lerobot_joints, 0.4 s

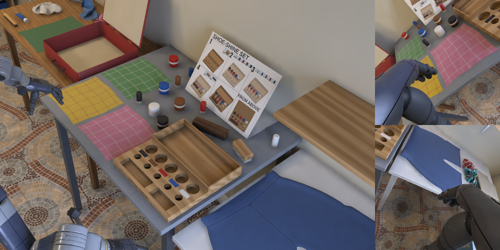R joints 66 37 1 105 33 -115 -35, 326 -521 224, 0 0 -100, 98 -17 0, 96, tips 15 -12 123, 21 106 124, 4 106 125, -13 107 122, -28 104 102. L joints 67 49 -74 129 37 -97 37, 412 219 209, 0 0 -100, -100 0 0, 96, tips 15 12 123, 21 -106 124, 4 -106 125, -13 -107 122, -28 -104 102. Torso joints 664. Base. Camera 79 -1094 1290, 45 59 -67, 81 -58 4
{"right_j1.pos": 65.9, "right_j2.pos": 37.0, "right_j3.pos": 0.6, "right_j4.pos": 104.9, "right_j5.pos": 33.3, "right_j6.pos": -115.3, "right_j7.pos": -34.7, "right_grip.pos": 100, "right_thumb_x.pos": 14.9, "right_thumb_y.pos": -12.0, "right_thumb_z.pos": 123.1, "right_index_x.pos": 21.1, "right_index_y.pos": 105.6, "right_index_z.pos": 124.2, "right_middle_x.pos": 3.9, "right_middle_y.pos": 106.3, "right_middle_z.pos": 125.3, "right_ring_x.pos": -12.5, "right_ring_y.pos": 106.7, "right_ring_z.pos": 121.6, "right_little_x.pos": -28.2, "right_little_y.pos": 104.4, "right_little_z.pos": 102.2, "left_j1.pos": 66.7, "left_j2.pos": 49.4, "left_j3.pos": -73.5, "left_j4.pos": 128.9, "left_j5.pos": 36.5, "left_j6.pos": -97.3, "left_j7.pos": 37.4, "left_grip.pos": 100, "left_thumb_x.pos": 15.0, "left_thumb_y.pos": 12.0, "left_thumb_z.pos": 123.1, "left_index_x.pos": 21.1, "left_index_y.pos": -105.7, "left_index_z.pos": 124.2, "left_middle_x.pos": 4.0, "left_middle_y.pos": -106.2, "left_middle_z.pos": 125.3, "left_ring_x.pos": -12.5, "left_ring_y.pos": -106.9, "left_ring_z.pos": 121.5, "left_little_x.pos": -28.1, "left_little_y.pos": -104.4, "left_little_z.pos": 102.2, "t1.pos": 664.1, "forward.pos": 0.0, "left.pos": 0.0, "turn_left.pos": 0.0}

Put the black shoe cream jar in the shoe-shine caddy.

{"right_j1.pos": 65.7, "right_j2.pos": 37.0, "right_j3.pos": 0.5, "right_j4.pos": 104.8, "right_j5.pos": 33.2, "right_j6.pos": -115.2, "right_j7.pos": -34.6, "right_grip.pos": 100, "right_thumb_x.pos": 14.9, "right_thumb_y.pos": -12.0, "right_thumb_z.pos": 123.1, "right_index_x.pos": 21.1, "right_index_y.pos": 105.6, "right_index_z.pos": 124.2, "right_middle_x.pos": 3.9, "right_middle_y.pos": 106.3, "right_middle_z.pos": 125.3, "right_ring_x.pos": -12.6, "right_ring_y.pos": 106.7, "right_ring_z.pos": 121.6, "right_little_x.pos": -28.2, "right_little_y.pos": 104.3, "right_little_z.pos": 102.2, "left_j1.pos": 66.5, "left_j2.pos": 49.5, "left_j3.pos": -73.5, "left_j4.pos": 128.6, "left_j5.pos": 36.5, "left_j6.pos": -97.2, "left_j7.pos": 37.4, "left_grip.pos": 100, "left_thumb_x.pos": 15.0, "left_thumb_y.pos": 12.0, "left_thumb_z.pos": 123.1, "left_index_x.pos": 21.1, "left_index_y.pos": -105.7, "left_index_z.pos": 124.2, "left_middle_x.pos": 4.0, "left_middle_y.pos": -106.2, "left_middle_z.pos": 125.3, "left_ring_x.pos": -12.5, "left_ring_y.pos": -106.9, "left_ring_z.pos": 121.5, "left_little_x.pos": -28.1, "left_little_y.pos": -104.4, "left_little_z.pos": 102.2, "t1.pos": 664.1, "forward.pos": 52.2, "left.pos": 3.8, "turn_left.pos": -0.1}
